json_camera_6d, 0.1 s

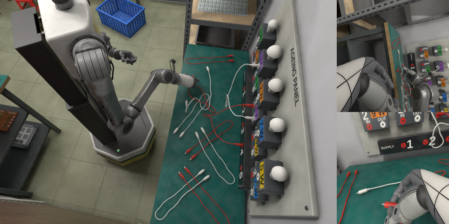R 145 -205 1249, 31 -22 92, 89 40 -21, 0, tips 18 38 122, 19 62 123, 7 47 69, -11 45 61. L -231 -312 1267, 46 63 -63, -85 11 -52, 11, tips 16 -31 123, 18 -70 124, 7 -47 80, -11 -44 71. Base. Camera 1868, -2 -45 -90
{"right": {"position": [0.145, -0.205, 1.249], "rotation": [0.321, -0.892, -0.319, 0.895, 0.396, -0.206], "gripper": 0.000, "thumb": [0.018, 0.038, 0.122], "index": [0.019, 0.062, 0.123], "middle": [0.007, 0.047, 0.069], "ring": [-0.011, 0.045, 0.061]}, "left": {"position": [-0.231, -0.312, 1.267], "rotation": [0.258, -0.771, -0.582, -0.849, 0.107, -0.518], "gripper": 0.011, "thumb": [0.016, -0.031, 0.123], "index": [0.018, -0.070, 0.124], "middle": [0.007, -0.047, 0.080], "ring": [-0.011, -0.044, 0.071]}, "base": [0.000, 0.000, 0.000]}

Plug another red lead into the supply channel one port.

{"right": {"position": [0.158, -0.215, 1.200], "rotation": [0.385, -0.851, -0.356, 0.854, 0.475, -0.211], "gripper": 0.000, "thumb": [0.018, 0.044, 0.120], "index": [0.020, 0.056, 0.121], "middle": [0.007, 0.048, 0.068], "ring": [-0.011, 0.046, 0.060]}, "left": {"position": [-0.231, -0.312, 1.267], "rotation": [0.258, -0.770, -0.583, -0.849, 0.107, -0.517], "gripper": 0.011, "thumb": [0.016, -0.031, 0.123], "index": [0.018, -0.070, 0.124], "middle": [0.007, -0.047, 0.081], "ring": [-0.011, -0.044, 0.071]}, "base": [0.000, 0.000, 0.000]}
